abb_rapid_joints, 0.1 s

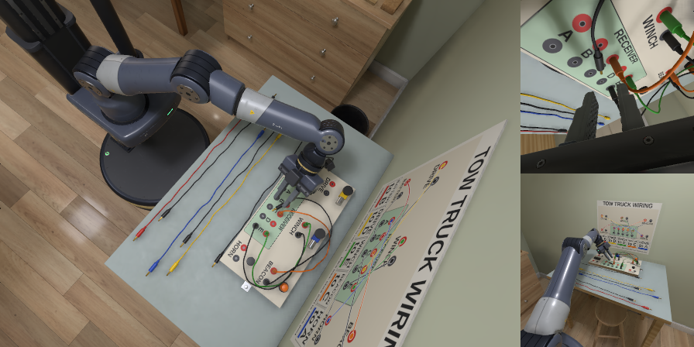R joints -15 70 22 -39 100 -61, 700 29 86, -2 -65 -76, 96 -23 17, 25. Torso joints 384. Base. Camera 708 -175 831, -13 29 -95, 80 59 7
MoveAbsJ [-15.0,69.5,21.8,-38.9,99.7,-61.2], vmax, fine, tool0;
g_MoveTo 25.0;
Set_torso [384.5];
Set_base [0.0,0.0,0.0];

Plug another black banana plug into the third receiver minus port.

MoveAbsJ [-16.6,73.1,18.9,-45.0,101.4,-69.9], vmax, fine, tool0;
